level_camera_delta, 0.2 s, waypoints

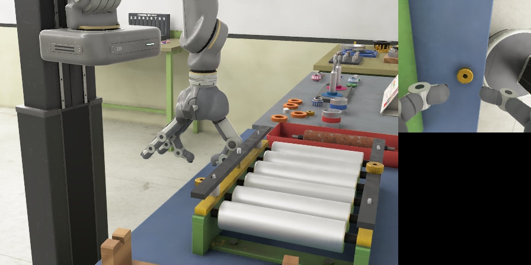R 11 373 1010, 0 100 0, -93 0 38, 40, tips 0 -33 157, 30 124 157, 0 30 160, -30 116 164. Base. Camera 1248, 0 29 96, 100 -1 0

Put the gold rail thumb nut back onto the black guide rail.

R499514499500500500501t500500500i500501500m500500500r500505496 B500500500
